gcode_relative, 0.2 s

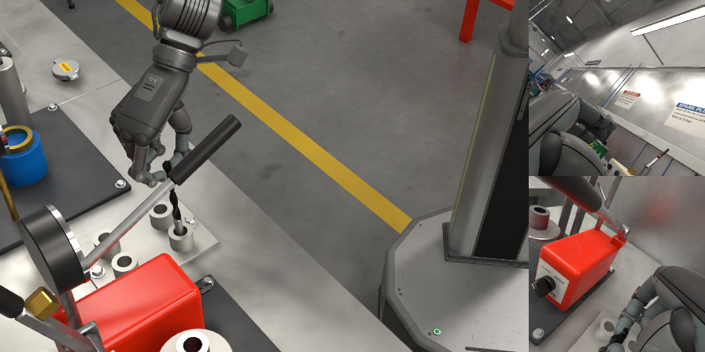R 503 -689 146, 12 9 -99, 84 -54 5, 1, tips 21 42 127, 22 67 129, 7 54 74, -12 51 66, -26 50 61. L 630 332 194, 83 -56 3, -49 -76 -43, 114, tips 18 13 147, 25 -124 148, 5 -124 149, -15 -125 145, -33 -123 122. Camera 1212 -440 855, -71 -10 -69, -13 99 -1

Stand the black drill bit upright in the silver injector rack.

T1 G91 G1 X0.0 Y0.0 Z0.0 A0.0 B0.0 C0.0 S0.2
